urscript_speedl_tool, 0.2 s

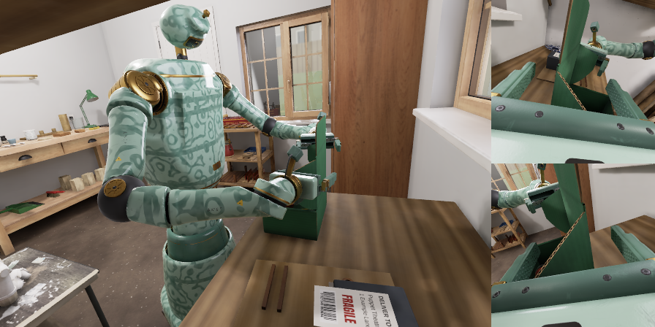R 147 242 609, 59 11 80, 81 0 -59, 110. L 210 212 752, -22 1 -97, -97 -1 22, 110. Base. Camera 427, -3 30 95, 99 11 0

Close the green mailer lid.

speedl(in_tool([0.008, -0.060, 0.084, 0.00, 0.00, 0.00]), a=5) # right
rq_move(0) # right
speedl(in_tool([-0.003, 0.060, 0.088, 0.00, 0.00, 0.00]), a=5) # left
rq_move(1) # left
set_base([0.000, 0.000, 0.00])
